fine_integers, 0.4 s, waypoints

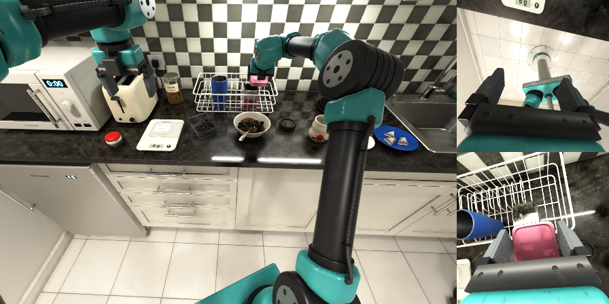R 769 -495 220, 60 -27 -75, -44 -90 -3, 81. L 581 13 347, 0 0 -100, -43 -90 0, 94. Camera 45 -32 593, 64 -28 -71, -40 -92 0
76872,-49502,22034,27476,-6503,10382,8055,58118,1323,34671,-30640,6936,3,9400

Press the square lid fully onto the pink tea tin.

82594,-50394,18552,27338,-6942,12185,7083,58095,1319,34688,-30640,6938,1,9400
